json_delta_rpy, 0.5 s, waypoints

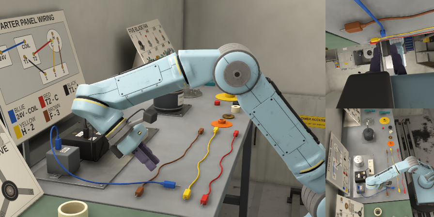R 467 146 59, -70 -6 -71, 9 -100 -1, 22. Base. Camera 160 1040 481, 28 -91 -29, -95 -30 0

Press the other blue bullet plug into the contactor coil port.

{"arm": {"position": {"x": -0.4, "y": -0.1, "z": -7.5}, "rotation": {"roll": -0.1, "pitch": 0.1, "yaw": 0.1}}, "base": {"forward": 0.0, "left": -0.2, "turn_left": 0.0}}
